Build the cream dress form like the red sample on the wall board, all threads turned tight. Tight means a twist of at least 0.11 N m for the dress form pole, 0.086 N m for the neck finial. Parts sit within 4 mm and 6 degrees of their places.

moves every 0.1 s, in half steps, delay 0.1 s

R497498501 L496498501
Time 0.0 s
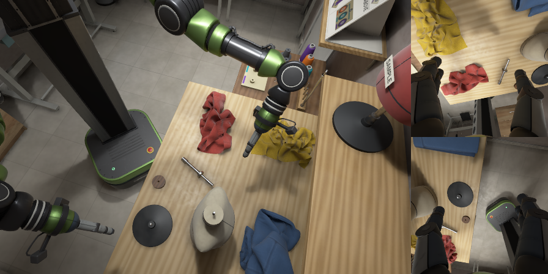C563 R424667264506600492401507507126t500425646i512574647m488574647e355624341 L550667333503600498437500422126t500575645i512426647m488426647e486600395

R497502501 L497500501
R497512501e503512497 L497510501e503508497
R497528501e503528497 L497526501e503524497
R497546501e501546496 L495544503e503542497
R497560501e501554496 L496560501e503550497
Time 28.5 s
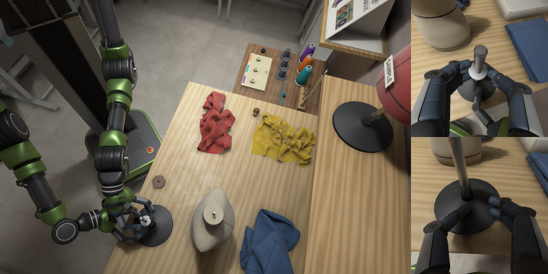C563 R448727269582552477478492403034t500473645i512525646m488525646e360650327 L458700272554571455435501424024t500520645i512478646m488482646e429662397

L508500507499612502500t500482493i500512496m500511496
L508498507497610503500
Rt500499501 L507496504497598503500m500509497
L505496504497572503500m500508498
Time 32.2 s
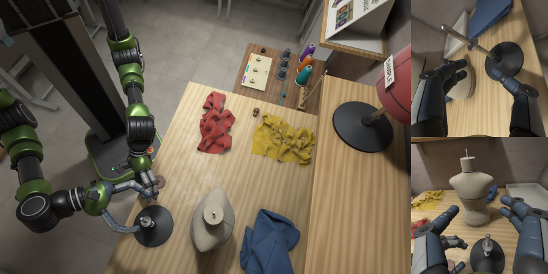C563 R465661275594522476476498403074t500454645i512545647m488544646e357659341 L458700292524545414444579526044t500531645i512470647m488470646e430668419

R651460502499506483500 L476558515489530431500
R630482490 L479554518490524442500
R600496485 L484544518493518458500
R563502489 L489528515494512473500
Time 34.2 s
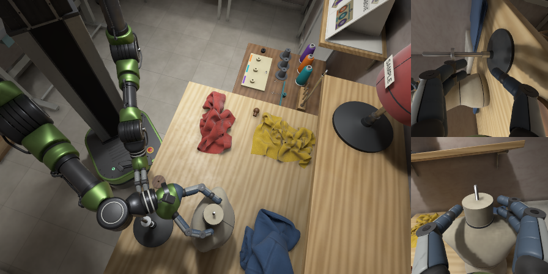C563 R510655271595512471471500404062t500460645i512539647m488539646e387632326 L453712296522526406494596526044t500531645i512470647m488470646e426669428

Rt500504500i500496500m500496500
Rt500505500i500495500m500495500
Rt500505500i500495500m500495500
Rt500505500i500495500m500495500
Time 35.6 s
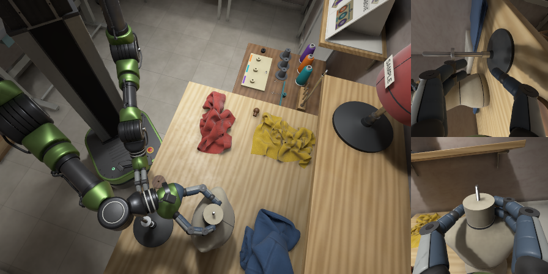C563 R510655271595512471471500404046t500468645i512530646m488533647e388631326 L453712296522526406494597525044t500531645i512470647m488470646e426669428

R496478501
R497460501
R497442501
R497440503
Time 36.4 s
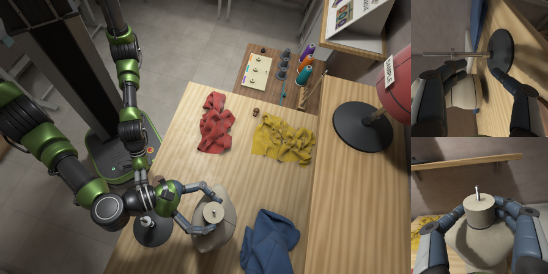C563 R510646271595512471471500404046t500468645i512530646m488533647e387633327 L453712296522526406494597525044t500531645i512470647m488470646e426669429

R497492501
hold
hold
hold
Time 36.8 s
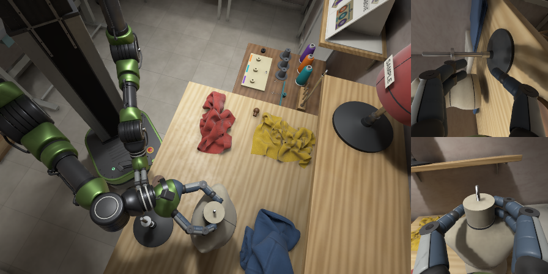C563 R510645271595512471471500404046t500468645i512530646m488533647e387633327 L453712296522526406494596526044t500531645i512470647m488470646e426669429

hold
R494494504
hold
R494494504
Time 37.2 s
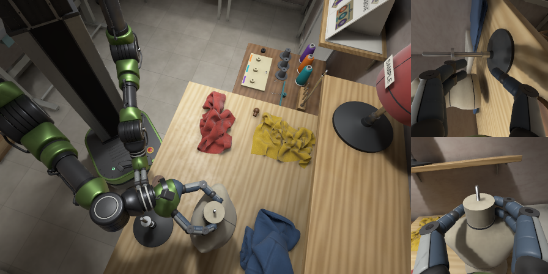C563 R510645271595512471471500404046t500468645i512530647m488533647e387633327 L453712296522526406494596526044t500531645i512470647m488470646e426669429

R495494503
hold
hold
R497484503
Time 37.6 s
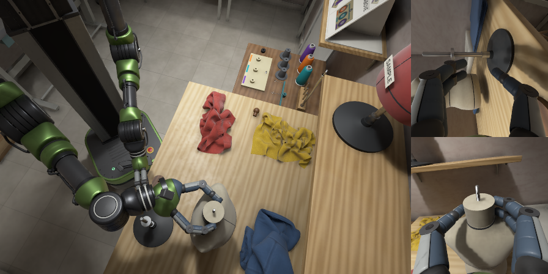C563 R510645271595512471471500404046t500468645i512530646m488533647e386634328 L453712296522526406494596526044t500531645i512470647m488470646e426669429

R495468503
R491438503500498500500
R484410503500496500500
R470386503498492499500
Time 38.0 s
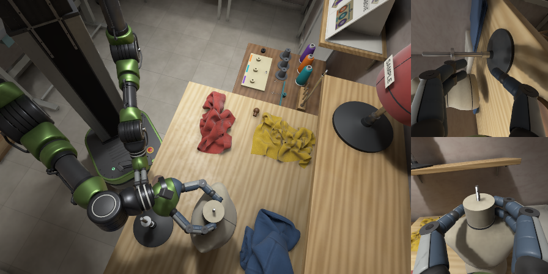C563 R510642271595512471471500404046t500468645i512530646m488533647e386634328 L453712296522526406494596526044t500531645i512470647m488470646e426669429

R455374502498488499500
R439372501498484499500
R426374501500480500500
R415380503500478500500
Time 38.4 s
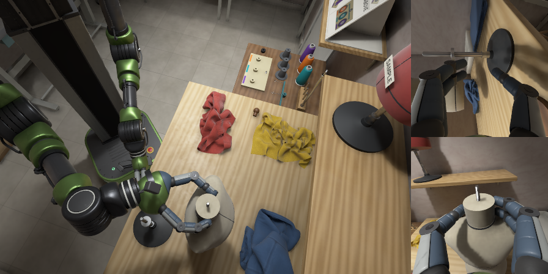C563 R505625271596512476476500403046t500468645i512530646m488533647e384634326 L453712296522526406494597525044t500531645i512470647m488470646e426669429

R405386502500476500500
R396396503500478500500
R387408505500478500500
R376428505500482500500
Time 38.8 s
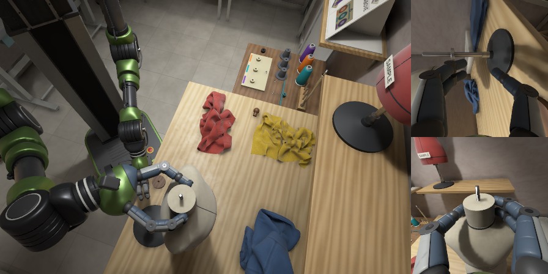C563 R492608271598512487487500401046t500468645i512530646m488533647e381633321 L453712296522526406494596526044t500531645i512470647m488470646e426669429

R368448505498486499500
R367470507498490499500
R374486507
R399498507
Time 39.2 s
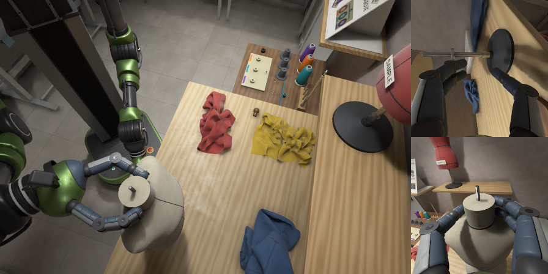C563 R473598272599513495495499400046t500468645i512530646m488533647e373636317 L453712296522526406494596526044t500531645i512470647m488470646e426669429

R425502505
R456500505
hold
hold
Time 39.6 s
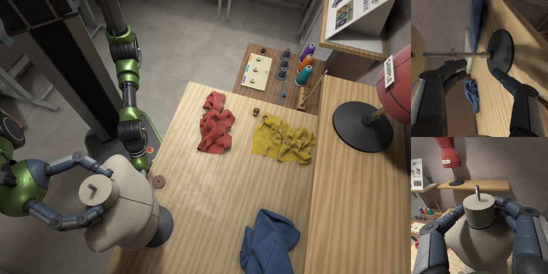C563 R459599272599513496497499400046t500468645i512530647m488533647e366640318 L453712296522526406494596526044t500531645i512470647m488470646e426669429

hold
hold
hold
hold
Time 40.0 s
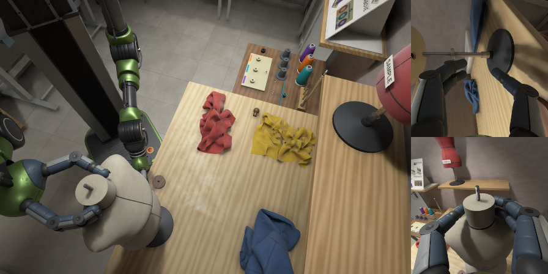C563 R459599272599513497497499400046t500468645i512530646m488533647e366641318 L453712296522526406494596526044t500531645i512470647m488470646e426669428

R499498504
Rt500523494i500480494
hold
hold
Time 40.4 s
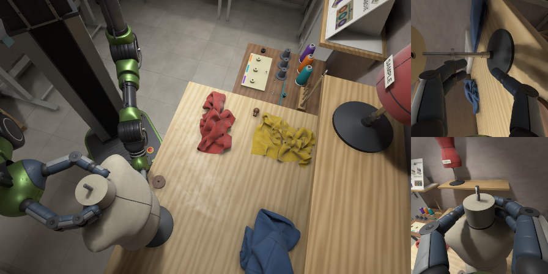C563 R459599272599513497497499400046t500468645i512530646m488533647e366641318 L453712296522526406494596526044t500531645i512470647m488470646e426669429

hold
R499506502502500501500 L497494516t500509500i500491500m500491500
R499516502 L493490534499498502500t500513500i500487500m500487500
R499534502 L485484565499494510500
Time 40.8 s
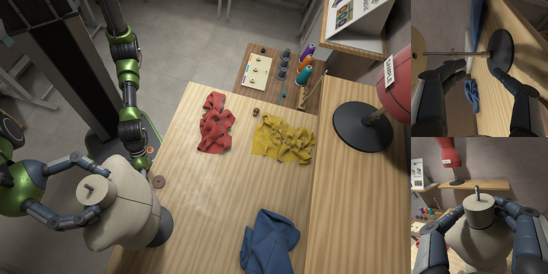C563 R459599272599513497497500400046t500468645i512530646m488533647e366641318 L453712297522526406494596526052t500535645i512466647m488466646e426669429

R499546502 L478480592497486522500
R497556503 L476480606492474542500
R497560503 L477484606491462560500
R497562503 L481492597488454574500
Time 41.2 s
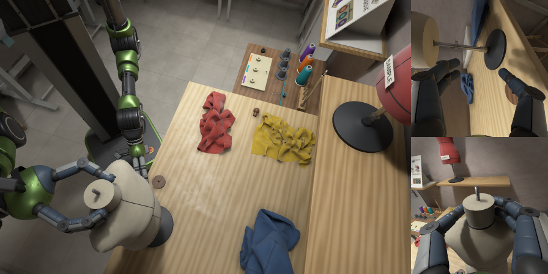C563 R459607272599513497497500400046t500468645i512530646m488533647e365643320 L450710309527528408480595523069t500544645i512457647m488457646e424669440

R499562502 L484498585488450582500
R499556502 L488504576487448584500
R499548504 L492506569486446586500
R499534504 L494508561486446586500
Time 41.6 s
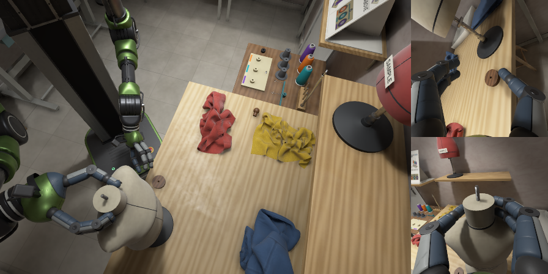C563 R459616272599513497497500400046t500468645i512530646m488533647e363646323 L448710322537536414438578506070t500544645i512457647m488457646e421668453

R499520504 L496512556486446588500
R499510504 L502520545486446588500
L510530528485448584500
R499500504502498501500 L523546493488456568500
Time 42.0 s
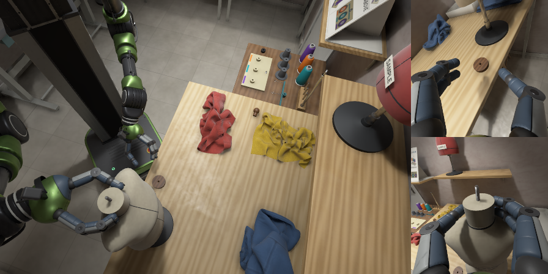C563 R459620272599513497497500400046t500468645i512530646m488533647e362648324 L448712331541548423412542480070t500544645i512457647m488457646e418666460

L533558463492468550500
R499500502 L536554449494480530500
L530544453497490516500
L518526470
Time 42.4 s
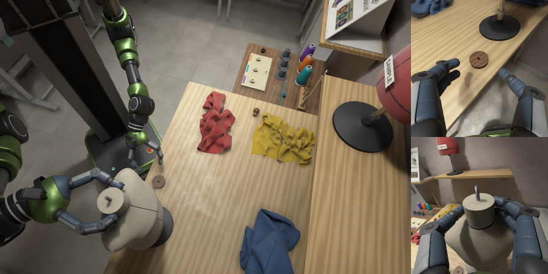C563 R459620272599513497497500400046t500468645i512530646m488533647e362647324 L453721326540556427409517463070t500544645i512457647m488457646e418667454

L509512486
hold
hold
hold
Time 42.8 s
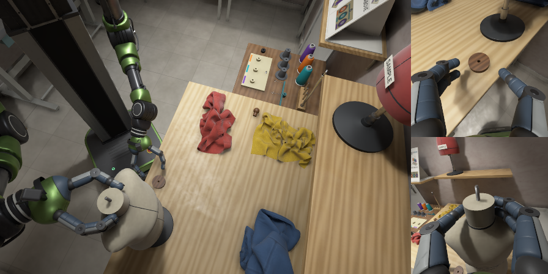C563 R459620272599513498498500400046t500468645i512530646m488533647e362647324 L455723323540556427409515462070t500544645i512457647m488457646e419668449

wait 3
L499498504
hold
hold
L503504497t500497500i500502500m500502500
L508510488t500493500i500505500m500505500
L516520472t500497500i500502500m500502500
L521526461t500501500
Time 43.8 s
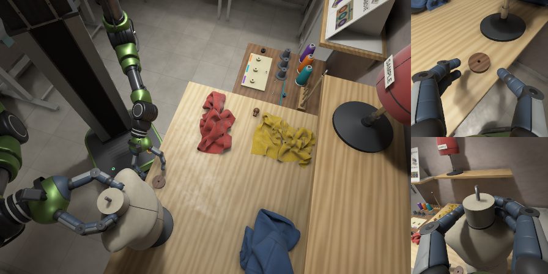C563 R459620272599513498498500400046t500468645i512530646m488533647e362647324 L455724322540556427409515462063t500540645i512460647m488460646e420668449

L523530457498502499500i500499500
L521528461
L516522472
L511514480500500500500
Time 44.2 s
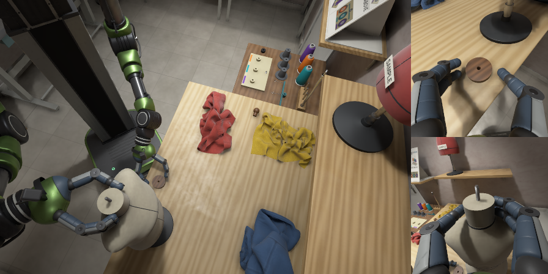C563 R459620272599513498498501400046t500468645i512530646m488533647e362647324 L458728316539556427409515462065t500542645i512460647m488460646e422669441

hold
hold
Lt500501501
Lt500495501i500504500m500504500
Li500505500m500505500
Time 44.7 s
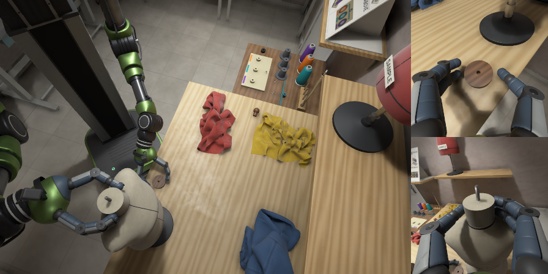C563 R459620272599513498498500400046t500468645i512530646m488533647e362647324 L459729314539556427408515462065t500541645i512459647m488460646e423669438

Lt500495500i500505500
Lt500495500i500505500m500505500
Lt500495500i500505500m500504500
Lt500497500i500502500m500502500
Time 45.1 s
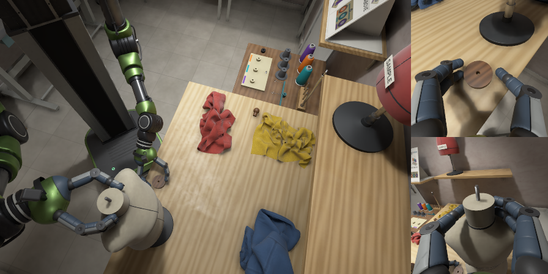C563 R459620272599513498498501400046t500468645i512530646m488533647e362647324 L459729314539556427408514462056t500538646i512465647m488464646e423669438

Lt500489498i500508499m500508499
Lt500482495i500513497m500513497
L501500503t500484496m500512498
Rt500522494m500478494 L501492503t500493499i500503500m500509499
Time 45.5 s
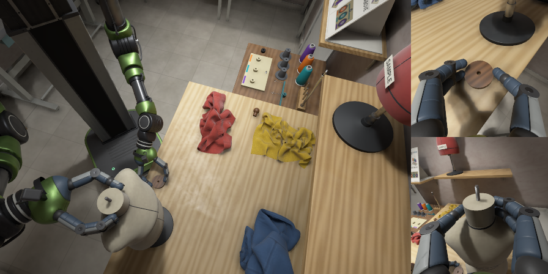C563 R459620272599513498498501400046t500468645i512530646m488533647e362647324 L459730314539556427409515462044t500531645i512473646m488467646e423669438

L501480503t500498501i500497502m500508500
L499462502t500500501i500495502m500507500
L499448502t500500501i500495501m500506500
L499446502m500505499
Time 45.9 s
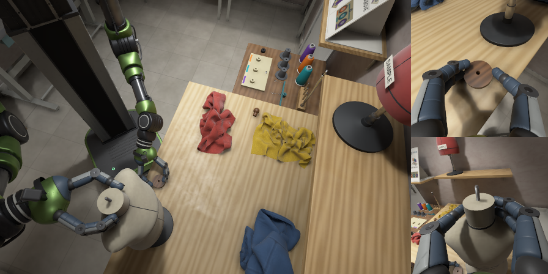C563 R459620272599513498498501400046t500468645i512530646m488533647e362647324 L460728314539556427409515462044t500532645i512475646m488467647e423669439

L499454502t500499500i500497500m500504499
L499468502m500503499
Lt500499499i500498500
hold
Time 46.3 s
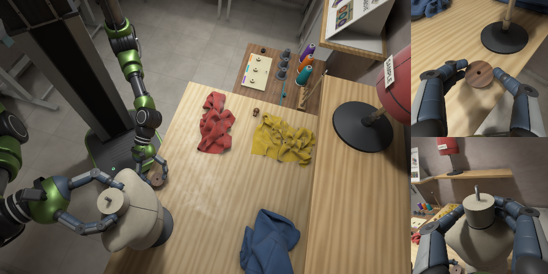C563 R459620272599513498498500400046t500468645i512530646m488533647e362647324 L460721314539556427409515462047t500533646i512471646m488467647e423669440

Lt500499500
Lm500502500
hold
L499496502
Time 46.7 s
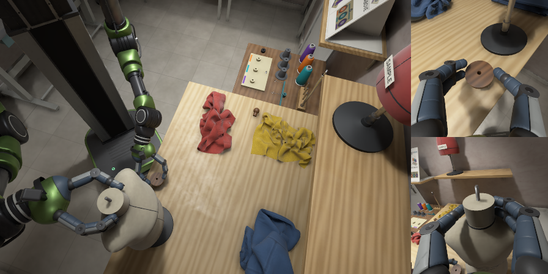C563 R459620272599513498498501400046t500468645i512530646m488533647e362647324 L460720314539556427409515462048t500534646i512470646m488468647e422669440

L499484502
L499466502
L496430501500496500500
L492396499500490500500
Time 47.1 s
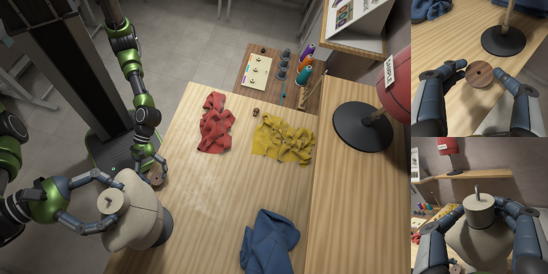C563 R459620272599513498498501400046t500468645i512530646m488533647e362647324 L460717314539556427409515462048t500534646i512470646m488467647e422669441

L483364494500480500500
L473344491500470500500
L467334485498464499500
L462330481498462499500
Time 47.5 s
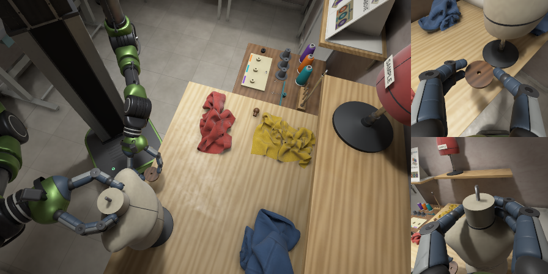C563 R459620272599513498498500400046t500468645i512530646m488533647e362647324 L457698313546556432413515453048t500534646i512470646m488467647e422669442

L461330477497468501500
L463330477497476501500
L469328479497490501500
L474328483497504501500
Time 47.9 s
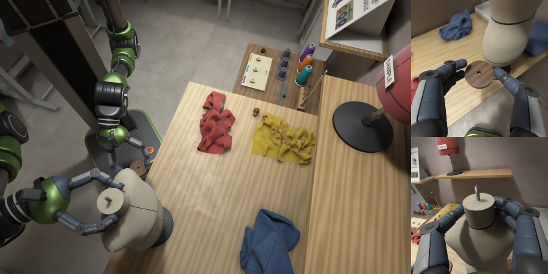C563 R459620272599513498498501400046t500468645i512530646m488533647e362647324 L452672309557556439421515440048t500534646i512470646m488467647e425670436

L481328487500518500500
L488328492500530500500
L496328492500538500500
L502328494500544500500
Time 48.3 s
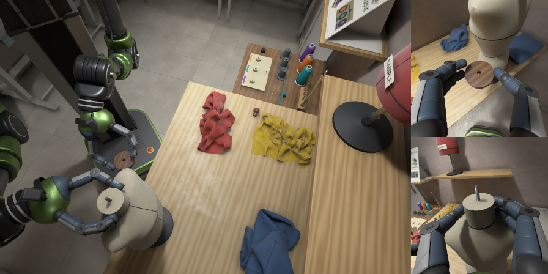C563 R459620272599513498498501400046t500468645i512530646m488533647e362647324 L449647307551556435416514447048t500534646i512470646m488467647e427669421

L507328492500546500500
L514330490500548500500
L520334477498546499500
L528344461499544497500
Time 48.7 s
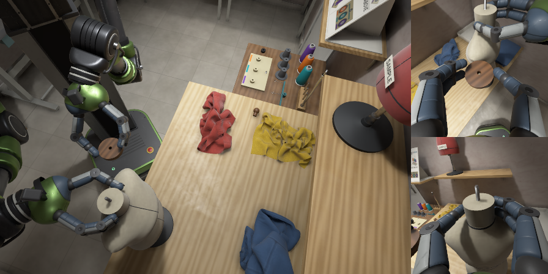C563 R459620272599513498498501400046t500468645i512530646m488533647e362647324 L449621304533556424406514469048t500534646i512470646m488467647e434662398

L533382431501532498500
L535424408500522500500
L528464408
L520486427
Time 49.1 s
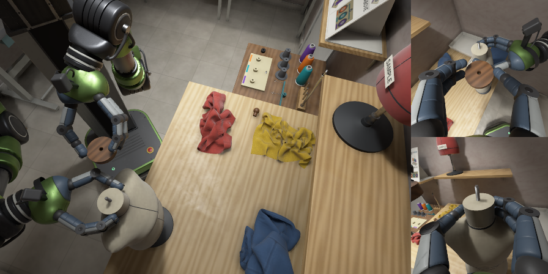C563 R459620272599513498498501400046t500468645i512530646m488533647e362647324 L454604293520556420402514485048t500534646i512470646m488467647e446649378

L513496456
hold
L502498494
hold
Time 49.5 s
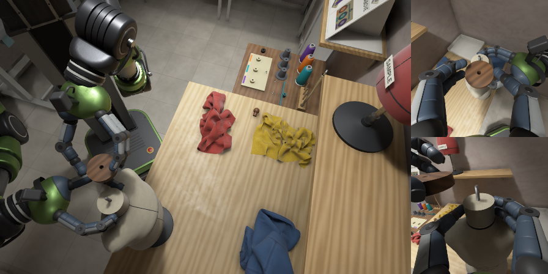C563 R459620272599513498498501400046t500468645i512530646m488533647e362647324 L456603286519556419402514486048t500534646i512470646m488467647e448644373

hold
L501500492
L504500480
L508500463
L510500451
